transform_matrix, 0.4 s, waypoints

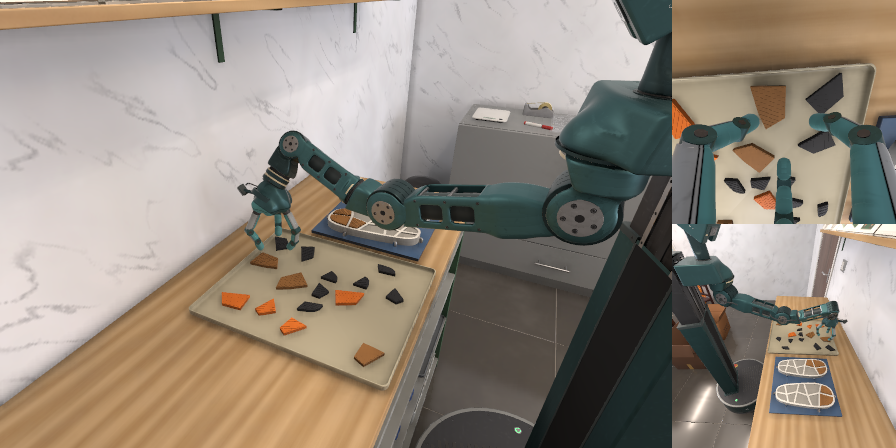R 653 -221 69, -2 0 -100, -81 -59 1, 67, tips 0 -42 152, 36 21 152, -36 21 152. Base. Camera 416 602 622, 9 -85 -51, -99 -11 1
matrix: 0.593 -0.805 -0.017 0.653 -0.805 -0.593 0.004 -0.221 -0.014 0.011 -1.000 0.069; gripper: 0.067; thumb: 0.000 -0.042 0.152; index: 0.036 0.021 0.152; middle: -0.036 0.021 0.152
base: 0.000 0.000 0.000

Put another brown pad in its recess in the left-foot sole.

matrix: 0.582 -0.813 -0.001 0.672 -0.813 -0.582 -0.002 -0.203 0.001 0.002 -1.000 0.053; index: 0.037 0.021 0.152; middle: -0.037 0.021 0.152
